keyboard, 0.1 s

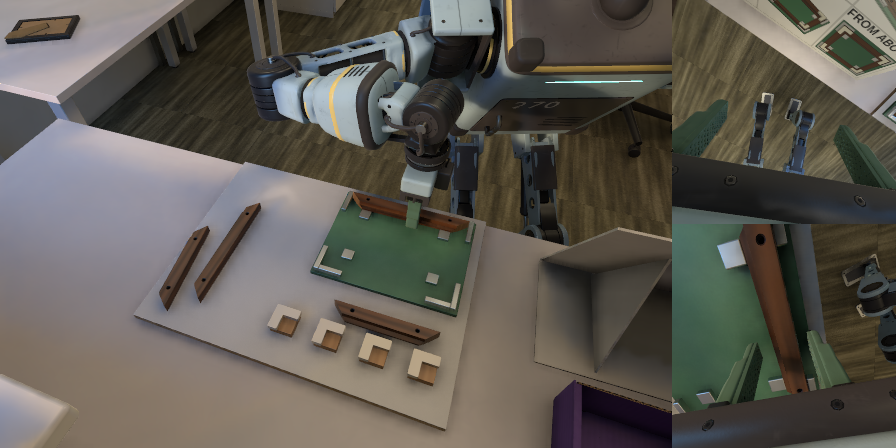R 133 581 513, 1 100 -1, 35 0 94, 48. L 522 372 457, 0 100 0, -100 0 0, 110. Base. Camera 628, -1 77 64, 100 2 0

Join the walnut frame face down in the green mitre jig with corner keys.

R> a19 r8 s2 q5
